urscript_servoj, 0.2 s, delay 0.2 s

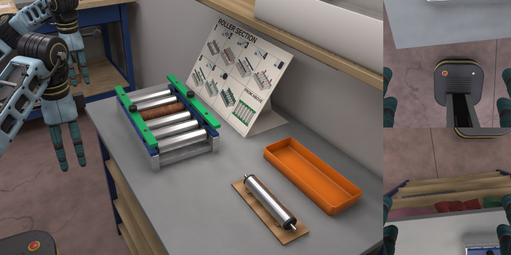R joints 143 54 -104 96 125 -115 -44, 392 -267 1008, 0 0 -100, 0 100 0, 112, tips 19 -66 131, 19 66 131, -19 66 131, -19 -66 131. L joints 122 23 -84 74 -65 115 -32, 460 105 1003, 0 0 -100, 0 -100 0, 112, tips 19 66 131, 19 -66 131, -19 -66 131, -19 66 131. Torso joints 455. Base. Camera 414 -908 1482, 32 74 -59, 92 -39 0
servoj([2.4969, 0.9440, -1.8225, 1.6727, 2.1746, -2.0114, -0.7742]) # right
rq_move(0) # right
set_thumb([0.019, -0.066, 0.131]) # right
set_index([0.019, 0.066, 0.131]) # right
set_middle([-0.019, 0.066, 0.131]) # right
set_ring([-0.019, -0.066, 0.131]) # right
servoj([2.1249, 0.4098, -1.4585, 1.2880, -1.1403, 2.0103, -0.5656]) # left
rq_move(0) # left
set_thumb([0.019, 0.066, 0.131]) # left
set_index([0.019, -0.066, 0.131]) # left
set_middle([-0.019, -0.066, 0.131]) # left
set_ring([-0.019, 0.066, 0.131]) # left
set_torso([0.455])
set_base([0.000, 0.000, 0.0000])

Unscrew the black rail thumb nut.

servoj([2.4926, 0.9384, -1.8238, 1.6638, 2.1732, -2.0112, -0.7787]) # right
servoj([2.1215, 0.4065, -1.4611, 1.2798, -1.1431, 2.0098, -0.5720]) # left
set_base([0.005, 0.000, 0.0185])
